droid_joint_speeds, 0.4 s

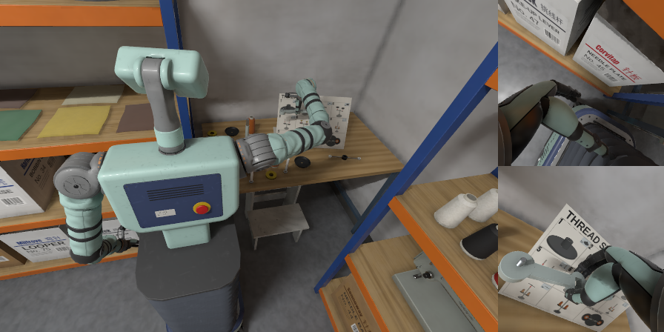R joints 39 77 -18 70 84 -77 46, 547 -596 1005, 1 0 -100, 89 -45 0, 27, tips 13 18 104, 18 58 106, 4 59 106. L joints -10 17 -5 52 94 -47 30, 195 261 505, 6 -90 -43, -42 -42 81, 81, tips 13 10 103, 18 -89 104, 3 -89 105. Torso joints 264. Base. Camera -459 -76 1657, 68 -19 -70, -21 -98 6

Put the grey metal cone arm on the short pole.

[0.33, -0.26, -0.27, 0.34, -0.24, -0.40, 0.75, 0.84, 0.000, 0.000, 0.000, 0.000, 0.000, 0.000, 0.000, 0.000, 0.000, 0.00, 0.00, 0.00, 0.00, 0.00, 0.00, 0.00, 0.00, 0.000, 0.000, 0.000, 0.000, 0.000, 0.000, 0.000, 0.000, 0.000, 0.000, 0.000, 0.000, 0.000]
